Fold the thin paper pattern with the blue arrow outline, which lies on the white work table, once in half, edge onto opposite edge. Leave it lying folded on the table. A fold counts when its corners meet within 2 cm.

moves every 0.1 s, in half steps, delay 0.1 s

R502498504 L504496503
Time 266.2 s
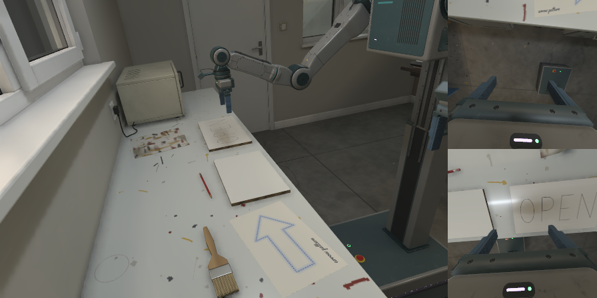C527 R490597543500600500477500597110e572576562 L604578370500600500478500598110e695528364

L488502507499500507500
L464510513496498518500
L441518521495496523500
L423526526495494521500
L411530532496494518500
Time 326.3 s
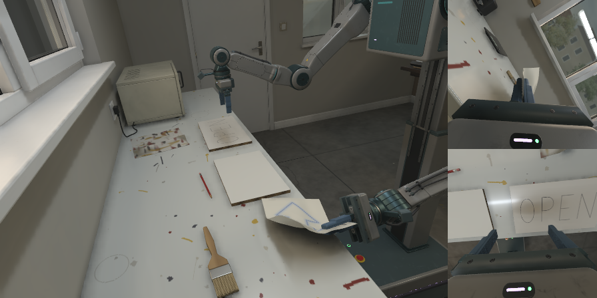C527 R490597543500600500477500597110e572576562 L544621378409488461485420559002e678607427

hold
L500498504497502499500
hold
hold
hold
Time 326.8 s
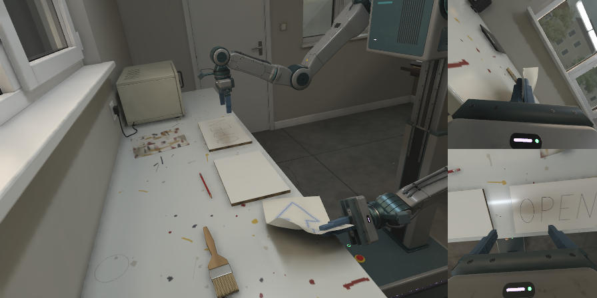C527 R490597543500600500477500597110e572576562 L544622378408488464485423562002e678607427

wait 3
L504496503498500501500
L503492505493500499500
L501490511487500498500
L500486516482500496500
L498482522478500496500
L496482522475500495500
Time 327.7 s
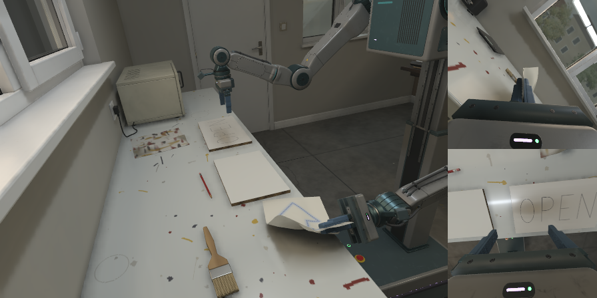C527 R490597543500600500477500597110e572576562 L544621380407487464484428567002e678608428

L497482524472500495500
L496484522471500493500
L496486522471500493500
L498488522471500493500
L498488522471500493500
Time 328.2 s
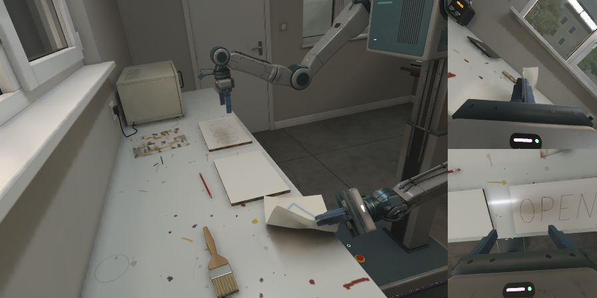C527 R490597543500600500477500597110e572576562 L542619384407484467482442580002e678608429

L498488522471500493500
L497490520472500495500
L499490519472500495500
L499492519472500495500
L499492519471500493500
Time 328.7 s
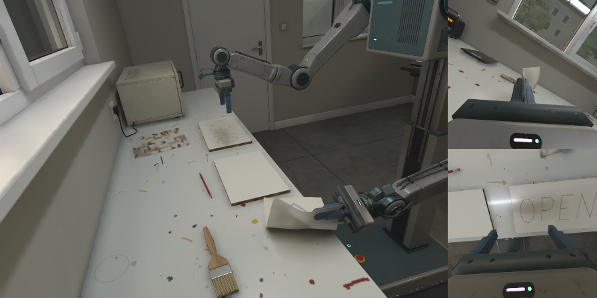C527 R490597543500600500477500597110e572576562 L542617388406482470479462590002e678609431

L497492520471500493500
L497492520471500493500
L497494520471502493500
L499494519471500493500
L498494517471500493500
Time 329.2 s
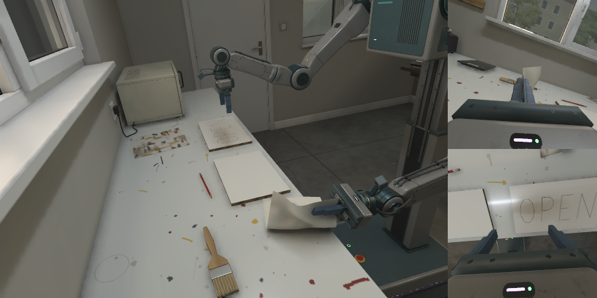C527 R490597543500600500477500597110e572576562 L541616392405481474478481596002e678609432

L498494517472500495500
L498494517472500495500
L499494519471500493500
L499494519471500493500
L500494516476500493500
